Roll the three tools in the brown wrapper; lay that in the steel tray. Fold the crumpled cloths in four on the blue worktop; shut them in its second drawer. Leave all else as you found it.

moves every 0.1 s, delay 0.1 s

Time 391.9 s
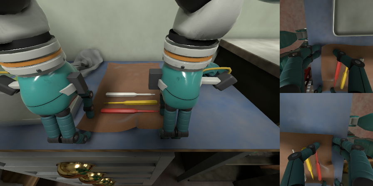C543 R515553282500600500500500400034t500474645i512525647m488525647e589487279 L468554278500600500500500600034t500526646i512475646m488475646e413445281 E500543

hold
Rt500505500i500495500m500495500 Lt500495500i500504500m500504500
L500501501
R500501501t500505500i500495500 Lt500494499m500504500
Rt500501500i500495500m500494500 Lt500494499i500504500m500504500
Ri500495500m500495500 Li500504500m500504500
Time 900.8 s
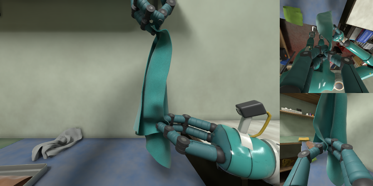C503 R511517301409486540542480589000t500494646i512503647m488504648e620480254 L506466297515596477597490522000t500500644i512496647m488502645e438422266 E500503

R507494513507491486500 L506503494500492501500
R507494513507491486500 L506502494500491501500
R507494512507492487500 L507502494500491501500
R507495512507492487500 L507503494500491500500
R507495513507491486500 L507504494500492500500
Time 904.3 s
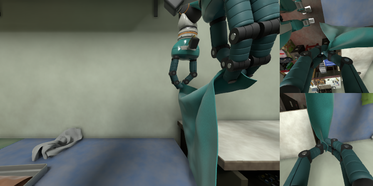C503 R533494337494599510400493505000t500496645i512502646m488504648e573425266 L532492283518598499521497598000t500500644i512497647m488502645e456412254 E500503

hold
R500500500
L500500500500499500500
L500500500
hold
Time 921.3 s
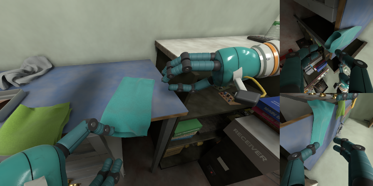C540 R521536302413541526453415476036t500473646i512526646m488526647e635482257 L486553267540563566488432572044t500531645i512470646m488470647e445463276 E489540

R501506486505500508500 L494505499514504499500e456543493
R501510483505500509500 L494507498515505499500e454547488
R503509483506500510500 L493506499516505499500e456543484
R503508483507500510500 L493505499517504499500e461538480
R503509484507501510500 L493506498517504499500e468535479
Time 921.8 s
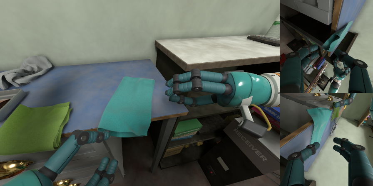C540 R522539294408527528465412468036t500473646i512526646m488526647e635504236 L483555267545545577491417555044t500531645i512470646m488470647e426481271 E489540

R502510485506501509500 L494507498516504500500e474530480
R501512486506500509500 L496508498516503501500e481530481
R500510487506500510500 L498507499516501501500e487530480
R499512489506500510500 L498508498516499502500e490531479
R497514492506500509500 L499508498516497503500e493532478
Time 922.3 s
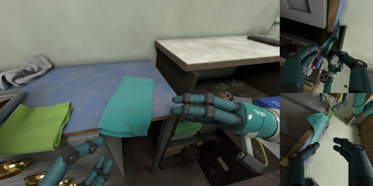C540 R524544286405507531480411458036t500473646i512526646m488526647e624526210 L481558267549521584494404527044t500531645i512470646m488470647e413498260 E489540

R495515495506500509500 L500509498516496503500e495531477
R494515496506500509500 L500509499516496503500e497529477
R494516497506499509500 L500509498516497503500e498527477
R493517497506499509500 L499509498516497503500e499526477
R493516498506500509500 L499508499516497503500e500524477
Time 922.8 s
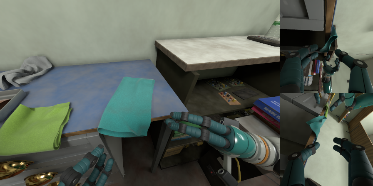C540 R521552283406487530496414448036t500473646i512526646m488526647e607537201 L480563266543497590499400497044t500531645i512470646m488470647e411515248 E489540

R493516498506500509500 L500509499515497503500e502523476
R494517498506500509500 L500509499515496503500e503522476
R494516498506500509500 L500508499515496503500e505520478
R495512498504500507500 L500507498512498503500e504516483
R496507499503500504500 L500504499508499502500e503510488
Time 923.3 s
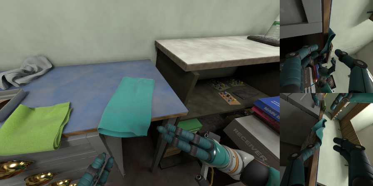C540 R518561282410466527511422438036t500473646i512526646m488526647e591545204 L480567265538471588507406466044t500531645i512470646m488470647e412528234 E489540

R499504499
L500500500
hold
hold
R497501502
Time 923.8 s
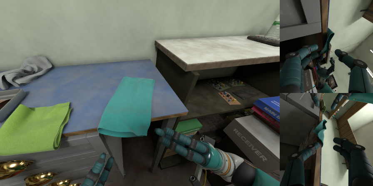C540 R517562282411463527513424437036t500473646i512526646m488526647e590545205 L480567265538467587508408462044t500531645i512470646m488470647e413529232 E489540

R494502505
R490502508
R487503509
R484502506
R483500502
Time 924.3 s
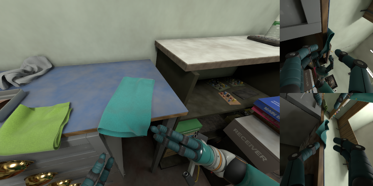C540 R513563284411463526513424437036t500473646i512526646m488526647e587546208 L480567265538467587508408462044t500531645i512470646m488470647e413529232 E489540

R482499499
R483498497
R487498496
R492498496
R496499498
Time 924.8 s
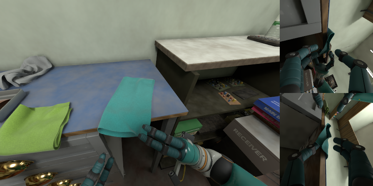C540 R505563284411463527513423437036t500473646i512526646m488526647e583547208 L480567265538467587508408462044t500531645i512470646m488470647e413529232 E489540

hold
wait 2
Rt500505500i500495500m500495500
R500500499
Rt500505500m500495500
Rt500505500i500495500m500495500
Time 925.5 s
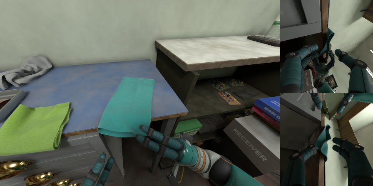C540 R504562283411463527513423437028t500477646i512522646m488522647e582547208 L480567265538467587508408462044t500531645i512470646m488470647e413529232 E489540

Rt500505500i500495500m500495500
Rt500505500i500495500m500495500
Rt500505500i500495500m500495500
Rt500505500i500495500m500495500
Rt500505500i500495500m500495500
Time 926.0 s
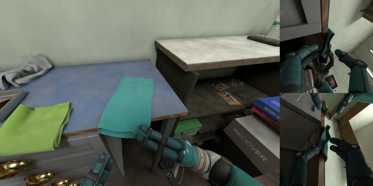C540 R504562283411463527513423437015t500484646i512516646m488516647e582547208 L480567265538467587508408462044t500531645i512470646m488470647e413529232 E489540

Rt500505500i500495500m500495500
Rt500505500i500495500m500495500
Rt500505500i500495500m500495500
Rt500505500i500495500m500494500
Rt500506500i500495500m500494500
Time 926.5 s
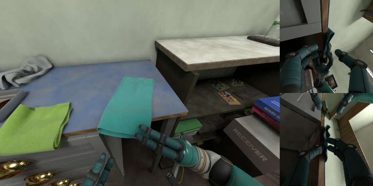C540 R504562283411463527513423437000t500491646i512509647m488508647e582547208 L480567265538467587508408462044t500531645i512470646m488470647e413529232 E489540

Rt500507499i500494499m500493499
Rt500502498i500493499m500492498
Rt500505498i500494499m500495498
Rt500512495i500492497m500491496
Rt500519492i500488494m500487494
Rt500523488i500485491m500483491
Rt500523488i500485492
R501500499
hold
R501501500
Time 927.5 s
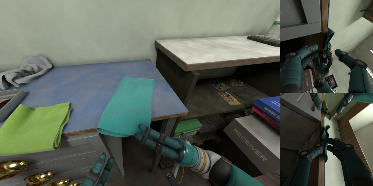C540 R504562283411463527513423437000t500493647i512506647m488507648e582547207 L480567265538467587508408462044t500531645i512470646m488470647e413529232 E489540

R500501501
R499501501
R499502501
R500503502
R500502502
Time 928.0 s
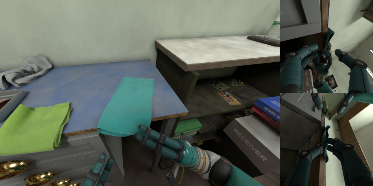C540 R504563283411463527513423437000t500493647i512506647m488507648e582548208 L480567265538467587508408462044t500531645i512470646m488470647e413529232 E489540

R499502502
R499503502
R500503502
R500502502
hold
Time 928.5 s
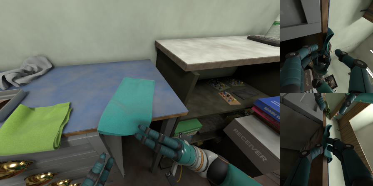C540 R503564284411463527513423437000t500493647i512506647m488507648e581548210 L480567265538467587508408462044t500531645i512470646m488470647e413529232 E489540

R500501501
hold
hold
hold
R500499500497500500500 L500499500499500500500
R500498499494500499500 L500498500498500499500e494499496
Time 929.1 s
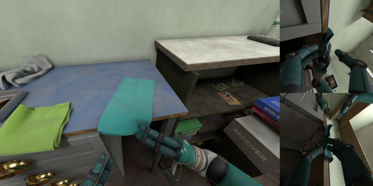C540 R503565285411464527513423438000t500493647i512506647m488507648e581548210 L480567265538468587508408462044t500531645i512470646m488470647e413529232 E489540

R501496497490500498500 L500496499496500499500e490498494
R502494496487500497500 L500494499495500499500e488496495
R503493496485500497500 L501493499494501499500e488495496
R503494496485500497500 L501493499494501499500e488494496
R503494495485500497500 L501493498495501499500e488495496
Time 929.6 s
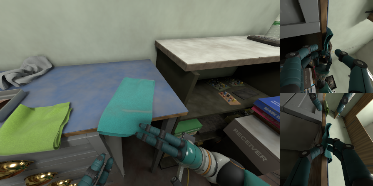C540 R504562283409476534508410458000t500494647i512506647m488507648e589545203 L481564265538476589506404471044t500531645i512470646m488470647e407527230 E489540

R504493495486500497500 L501493499495501499500e489495496
R505493495486500498500t500520489 L501493499494501499500
R506493494486500498500 L500493499494501499500
R508494493485500497500 L501494499494501499500
R510494492486500497500e526487497 L501494499495501499500
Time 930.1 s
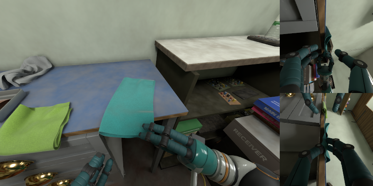C540 R507559280408491539503401484000t500494646i512506647m488507648e602540200 L481561264539485591504402482044t500531645i512470646m488470647e402524229 E489540

R510495492 L501495499496501500500
R509497492498500500500 L500496499497500500500
R506498495
R502500498500499500500
hold
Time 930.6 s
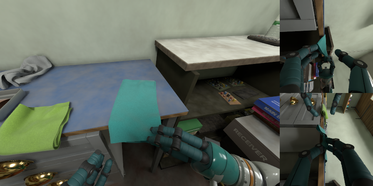C540 R511557277408495540502400491000t500494646i512506647m488507648e607536197 L481559264539489591503401486044t500531645i512470646m488470647e400522230 E489540

R500500500
hold
hold
hold
R501499500
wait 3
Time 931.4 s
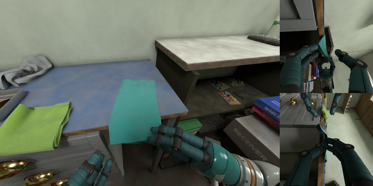C540 R511557277408495539502400491000t500494646i512506647m488507648e607536197 L481559264539489591503401486044t500531645i512470646m488470647e400522230 E489540

hold
L501502503502501500500
L502503506504501501500
L502505509506501502500
L503507512508501502500
L505507515508502502500
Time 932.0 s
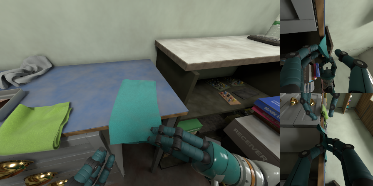C540 R511557277408495539502400491000t500494646i512506647m488507648e607536197 L482561267541481589505403477044t500531645i512470646m488470647e403524231 E489540

L506505515508502502500
L506503516505501502500
L507502516502500501500
L506501514
L505500510
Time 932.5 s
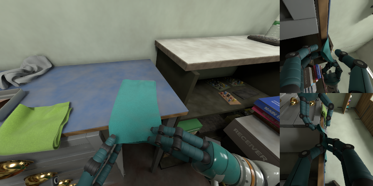C540 R511557277408495539502400491000t500494646i512506647m488507648e607536197 L486563276543475587507405469044t500531645i512470646m488470647e407525234 E489540

hold
L501499502
hold
hold
Lt500496500i500504500m500505500
Lt500495500i500505500
